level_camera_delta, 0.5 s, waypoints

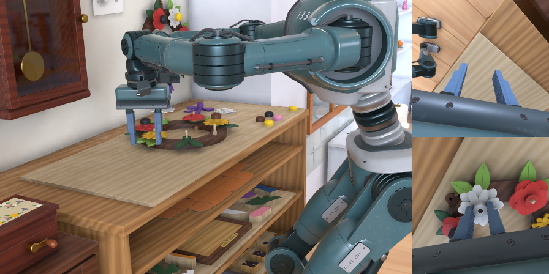R -155 401 1757, -1 100 0, 94 1 33, 23. L -147 347 1185, 0 100 0, -100 0 6, 46. Base. Camera 492, -1 28 96, 100 4 0

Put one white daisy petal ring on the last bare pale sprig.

R500530500500499499477 L500500500 B500500500
